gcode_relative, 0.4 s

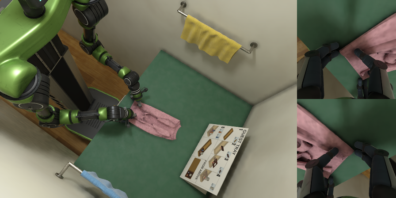R 380 -32 818, 3 3 -100, -77 -64 -4, 39, tips 0 -29 145, 12 28 146, -12 28 147. L 382 105 818, 3 -3 -100, 79 -62 4, 38, tips 0 28 146, 12 -27 147, -12 -27 147. Base. Camera 537 -327 2170, -6 34 -94, 91 40 9

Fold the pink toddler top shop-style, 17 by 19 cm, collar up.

T1 G91 G1 X2.8 Y2.1 Z-0.4 A0.0 B0.0 C0.0 S0.0
T1 M100 (thumb) 0.0 23.5 -8.7
T1 M100 (index) 0.0 -19.2 -5.4
T1 M100 (middle) 0.0 -19.8 -5.3
T2 G91 G1 X2.6 Y-2.5 Z-0.2 A0.0 B0.0 C0.0 S30.0
T2 M100 (thumb) 0.0 -3.9 -0.7
T2 M100 (index) 0.0 4.3 -0.5
T2 M100 (middle) 0.0 4.3 -0.5
